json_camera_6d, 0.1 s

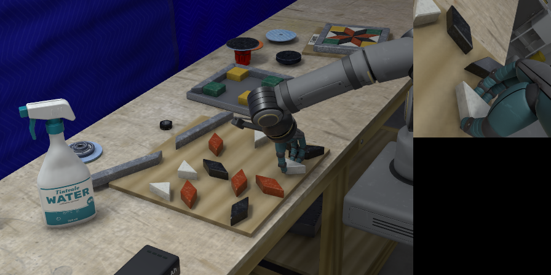R 181 58 1453, 4 87 49, 66 -40 64, 27, tips 13 20 104, 20 59 105, 5 59 105. Base. Camera 802, -4 -87 -49
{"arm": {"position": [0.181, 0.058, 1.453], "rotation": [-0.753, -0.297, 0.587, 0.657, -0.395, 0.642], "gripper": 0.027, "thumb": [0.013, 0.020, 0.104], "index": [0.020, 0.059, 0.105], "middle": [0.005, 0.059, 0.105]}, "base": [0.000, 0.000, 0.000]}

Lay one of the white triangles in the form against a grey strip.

{"arm": {"position": [0.181, 0.046, 1.447], "rotation": [-0.753, -0.297, 0.587, 0.657, -0.395, 0.642], "gripper": 0.012, "thumb": [0.014, 0.031, 0.102], "index": [0.019, 0.053, 0.104], "middle": [0.005, 0.054, 0.103]}, "base": [0.000, 0.000, 0.000]}
